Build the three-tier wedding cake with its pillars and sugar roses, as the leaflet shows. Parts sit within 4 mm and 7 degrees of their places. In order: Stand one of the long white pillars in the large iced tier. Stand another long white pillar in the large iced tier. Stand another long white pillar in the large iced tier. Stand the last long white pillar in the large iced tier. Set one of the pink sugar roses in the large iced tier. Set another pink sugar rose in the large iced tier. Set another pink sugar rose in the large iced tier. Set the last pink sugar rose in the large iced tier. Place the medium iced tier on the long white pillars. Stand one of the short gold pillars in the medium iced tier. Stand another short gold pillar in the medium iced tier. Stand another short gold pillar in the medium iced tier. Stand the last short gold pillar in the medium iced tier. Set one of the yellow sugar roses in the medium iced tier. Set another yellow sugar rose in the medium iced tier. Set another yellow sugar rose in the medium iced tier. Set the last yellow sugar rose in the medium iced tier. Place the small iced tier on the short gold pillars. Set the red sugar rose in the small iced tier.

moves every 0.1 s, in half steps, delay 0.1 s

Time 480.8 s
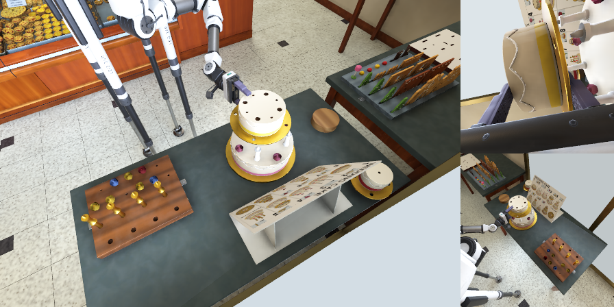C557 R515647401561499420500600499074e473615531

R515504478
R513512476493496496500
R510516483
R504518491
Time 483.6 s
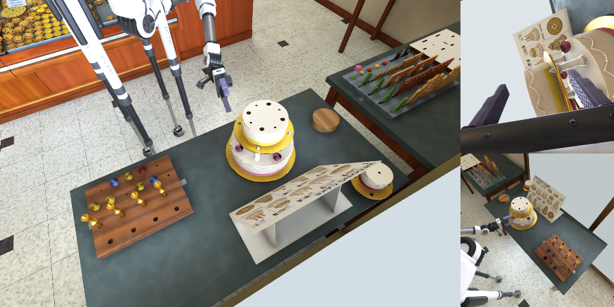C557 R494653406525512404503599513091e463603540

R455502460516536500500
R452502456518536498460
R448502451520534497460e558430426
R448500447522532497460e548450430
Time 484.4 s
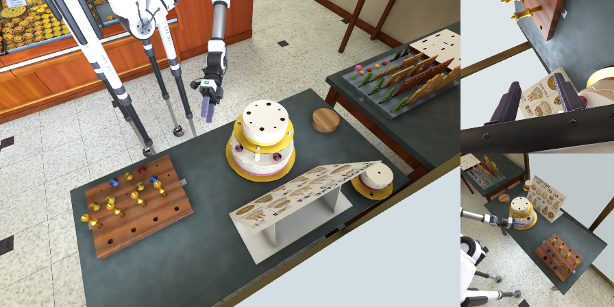C557 R473654386482540410518591537051e486577512

R436500419537514493500e552554435
R441498420537506493500e554572427
R449496422537500491500
R450496424538498488500
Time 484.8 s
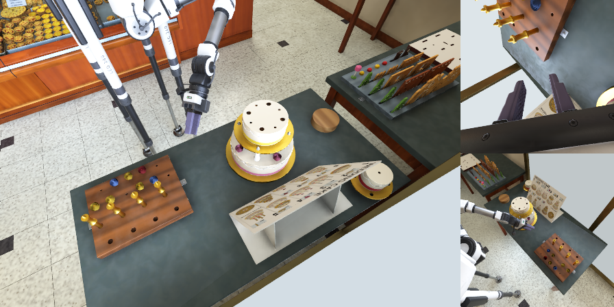C557 R460654370477562425526578557037e496583496

R450498426539494490500
R453498429537492491500e509472347
R457498435537492491500e498488354
R457498437537492491500e484484354
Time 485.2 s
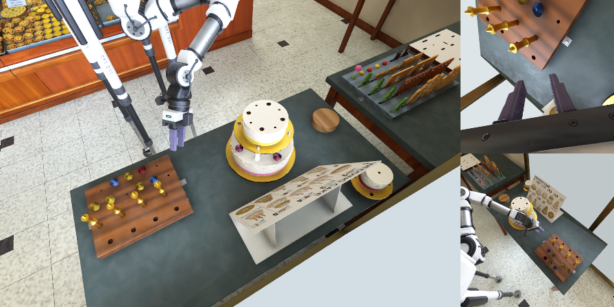C557 R451654355485582444529558576037e501578466

R457500437537490491500e472484355
R458500438537488491500e462492359
R456506441537488493500
R459512442538488495500
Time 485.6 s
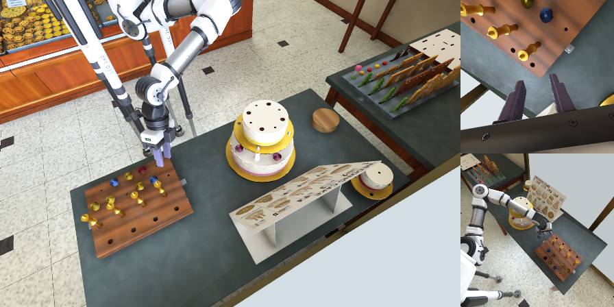C557 R442655342493594467526534590037e496576437

R462528448538488495500
R466542457536488495500
R479550474530490495500
R489546490524492496500
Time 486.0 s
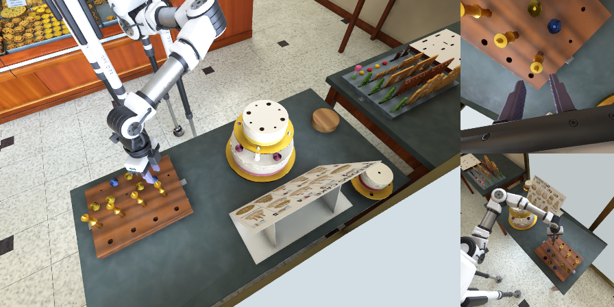C557 R435661332499600492519508598037e484579413

R498528500
hold
R502500500500500500500
R500500500
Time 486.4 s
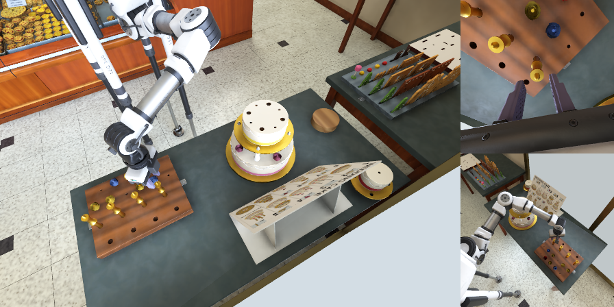C557 R434666332500600500516500599037e480583406

hold
hold
R502528500
R504558499
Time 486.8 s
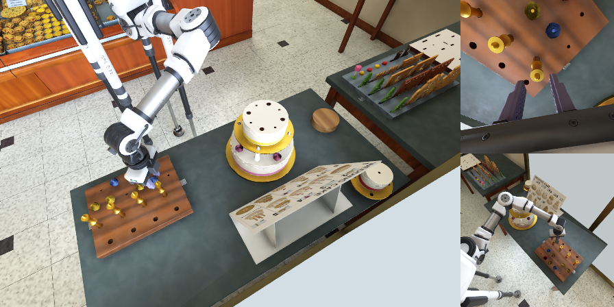C557 R434666332500600500516500599037e480583405

R502582500
R501584498500500500484
R500570500
R500548500
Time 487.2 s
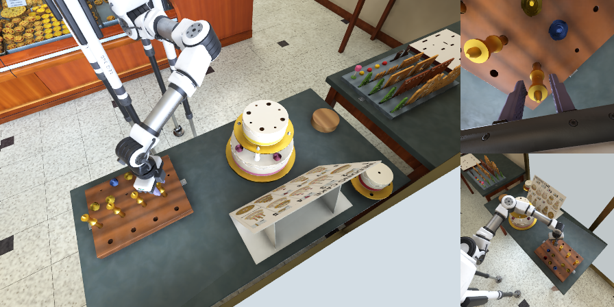C557 R434682332500600501516500599037e480591403

R500522500
hold
hold
R502504501500500500490
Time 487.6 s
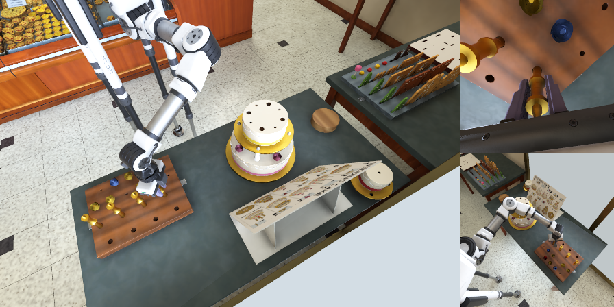C557 R434686332500600500516500599024e480594402

R502504501500500500490
R502498501500500500490
R500476500
R500446500
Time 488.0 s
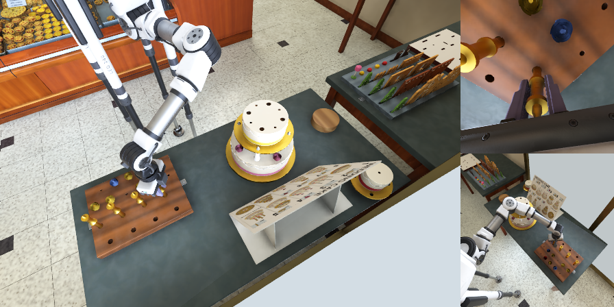C557 R435685332500600500516500599023e480594402

R502412501
R509392504
R521386509
R531388515
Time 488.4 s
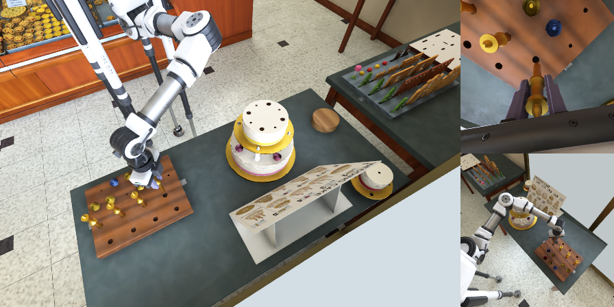C557 R436668332500600500516500599023e481586405

R545394522
R556400525e526464553
R570414532e534482562
R581424535500500502500e535486565
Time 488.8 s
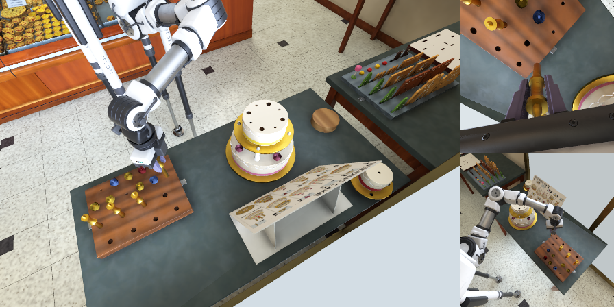C557 R445646337500600500517500599023e485575415

R591438541e537500567
R596446544e537512567
R600460545e533512566
R604468546
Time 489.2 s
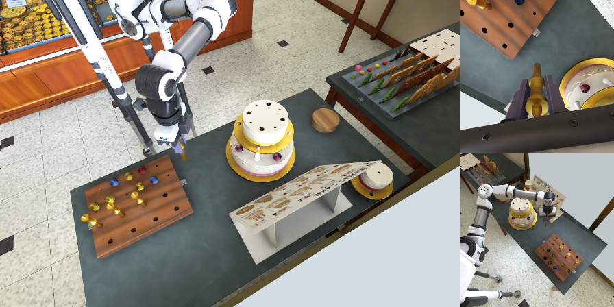C557 R464634345500600499517501599023e492575429

R604472546
R605474548
R605474548
R605476548
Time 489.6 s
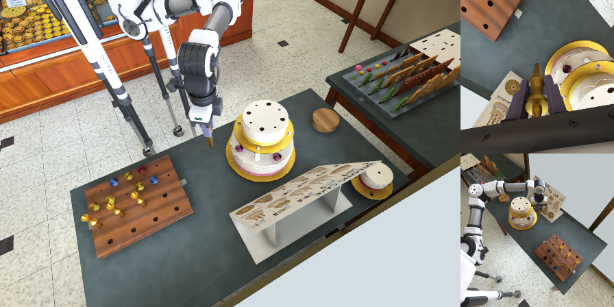C557 R485628354500600499517501599023e497575442

R604476546
R605476548
R605476548
R605478548
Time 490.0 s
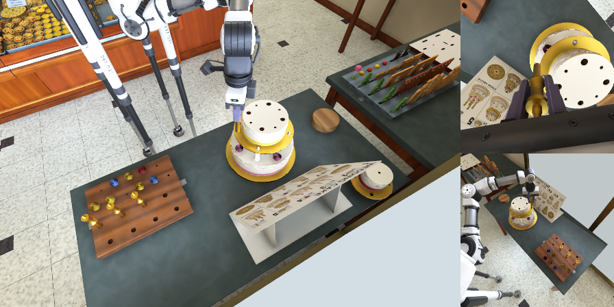C557 R507623363500600499517501599023e499575452

R605480548500500502500
R605484548
R605492548e499494511
R601500547e499494504
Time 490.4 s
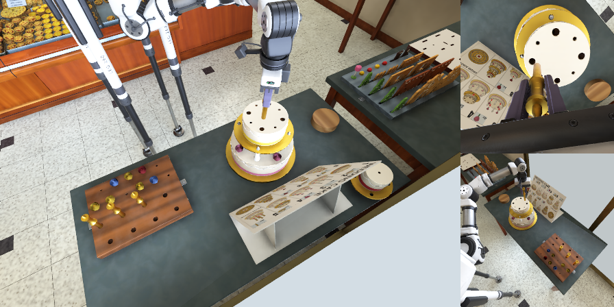C557 R528619373499600499517501599023e500576457

R579514536
R553526522
R525524510
hold
